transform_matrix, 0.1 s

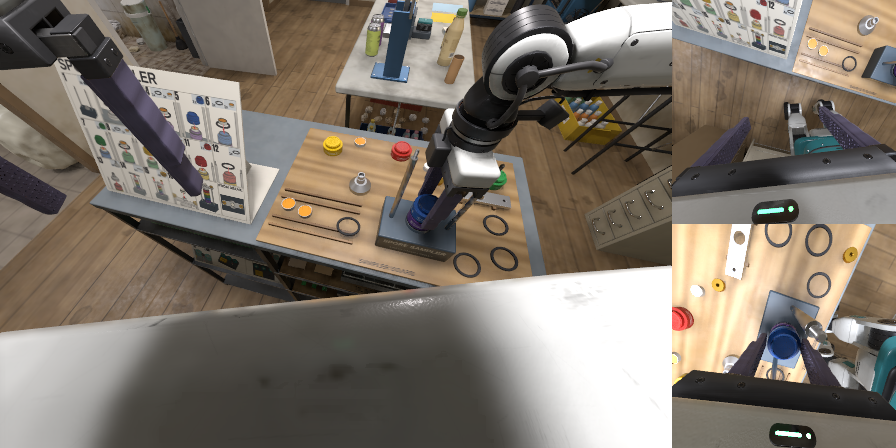R 362 -210 122, 0 0 -100, -98 19 0, 63. L 301 197 307, 0 0 -100, 7 -100 0, 128. Base. Head -6 60. Camera 136 -7 487, 49 -5 -87, -10 -99 0
right matrix: -0.187 -0.982 -0.005 0.362 -0.982 0.187 -0.005 -0.210 0.006 0.004 -1.000 0.122; gripper: 0.063
left matrix: 0.998 0.067 0.001 0.301 0.067 -0.998 0.004 0.197 0.001 -0.004 -1.000 0.307; gripper: 0.128
base: 0.000 0.000 0.000
head: -0.101 1.051

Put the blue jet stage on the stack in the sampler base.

right matrix: -0.187 -0.982 -0.005 0.363 -0.982 0.187 -0.005 -0.210 0.006 0.004 -1.000 0.121; gripper: 0.070
left matrix: 0.998 0.067 0.000 0.301 0.067 -0.998 0.004 0.197 0.000 -0.004 -1.000 0.307
